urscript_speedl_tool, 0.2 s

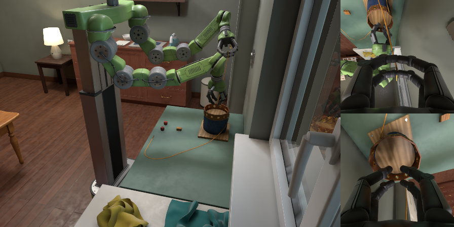R 261 643 1283, 12 97 21, -84 -2 54, 15, tips 18 -17 147, 18 14 147, -18 14 147, -18 -14 147. L 322 417 1391, 4 67 -74, 97 -19 -12, 0, tips 18 5 131, 18 -5 131, -18 -8 131, -18 8 131. Base. Camera 1638, 0 49 87, 100 0 0

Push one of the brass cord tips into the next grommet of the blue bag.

speedl(in_tool([-0.022, -0.007, 0.036, -0.01, -0.06, -0.13]), a=5) # right
rq_move(255) # right
set_thumb([0.000, 0.032, -0.013]) # right
set_index([0.000, -0.037, -0.021]) # right
set_middle([0.000, -0.034, -0.018]) # right
set_ring([0.000, 0.043, -0.018]) # right
speedl(in_tool([0.184, -0.041, 0.171, 0.25, 0.48, 0.25]), a=5) # left
rq_move(254) # left
set_thumb([0.000, 0.000, 0.000]) # left
set_index([0.000, 0.000, 0.000]) # left
set_middle([0.000, 0.000, 0.000]) # left
set_ring([0.000, 0.000, 0.000]) # left
set_base([0.000, 0.000, 0.00])
